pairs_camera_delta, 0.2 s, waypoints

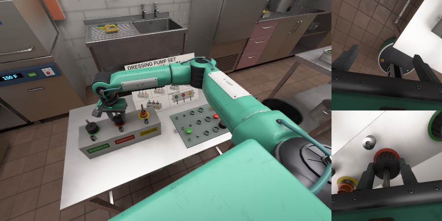R -230 41 645, 0 67 75, -100 -3 3, 48. L -529 177 341, 0 67 75, 74 -50 45, 110. Base. Head -27 48. Camera 649, 0 -66 -75

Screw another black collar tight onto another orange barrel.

R: position x=-1 y=+0 z=+0 rotation rx=-0.6 ry=+17.6 rz=+20.5 grip=-9 | L: position x=+0 y=+0 z=+0 rotation rx=-0.1 ry=+0.3 rz=+0.4 | base forward=+0 left=+1 turn_left=+0.0 | head pan=+0.1 tilt=+0.0
